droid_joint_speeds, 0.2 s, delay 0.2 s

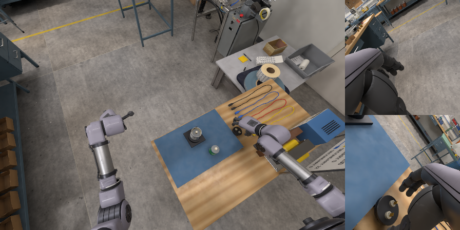R joints -29 49 108 39 -34 -10, 370 -471 51, 9 -17 -98, 92 40 2, 68, tips 15 5 124, 24 88 126, 5 89 125, -11 40 66, -27 38 59. L joints 17 -4 96 159 76 -149, 587 179 124, 8 -2 -100, -85 -52 -6, 96, tips 15 12 123, 26 -105 124, 5 -106 125, -16 -106 122, -40 -102 103. Torso joints 595. Base. Camera 218 -17 826, 41 -12 -90, -29 -96 0

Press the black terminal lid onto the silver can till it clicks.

[0.12, -0.29, -0.07, -0.38, -0.20, 0.24, 0.28, 0.000, 0.000, 0.000, 0.000, 0.000, 0.000, 0.000, 0.000, 0.000, 0.000, 0.000, 0.000, 0.000, 0.000, 0.000, 0.00, -0.01, 0.00, 0.00, 0.00, 0.00, 0.00, 0.000, 0.000, 0.000, 0.000, 0.000, 0.000, 0.000, 0.000, 0.000, 0.000, 0.000, 0.000, 0.000, 0.000, 0.000, 0.000, 0.000, 0.000, 0.00]
